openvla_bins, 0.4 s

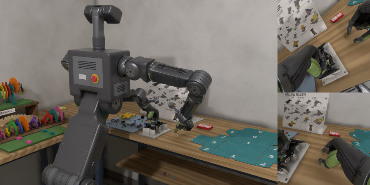R 225 210 1805, -34 67 66, 68 -30 67, 17, tips 15 24 124, 15 69 125, 6 44 75, -10 40 66, -22 39 60. L 87 193 1865, 4 99 16, -62 15 -77, 0, tips 17 -40 106, 20 -50 107, 6 -45 63, -10 -43 56, -22 -42 51. Base. Camera 664, 0 -97 -23

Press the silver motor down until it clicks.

128 128 128 128 128 128 45 128 128 128 128 128 128 128 128 128 128 128 128 128 128 128 127 123 126 128 128 128 0 127 133 132 127 122 132 128 128 130 128 128 129 128 129 129 128 128 128
